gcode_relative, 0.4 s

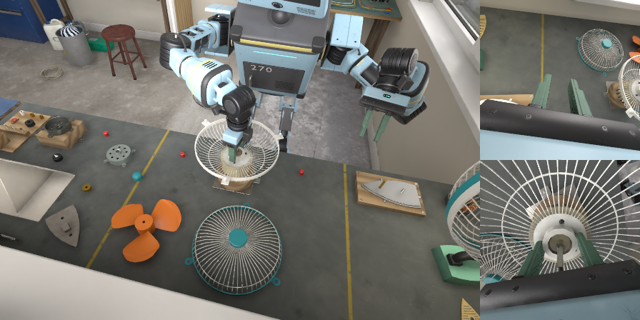R 575 -54 136, 0 0 -100, -97 22 0, 55. L 563 316 296, 69 -15 -71, -21 -98 0, 30. Base. Camera 1164 59 797, -64 -11 -76, -21 98 4

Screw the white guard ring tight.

T1 G91 G1 X-1.0 Y0.1 Z-0.1 A-0.1 B0.0 C-0.2 S66.3
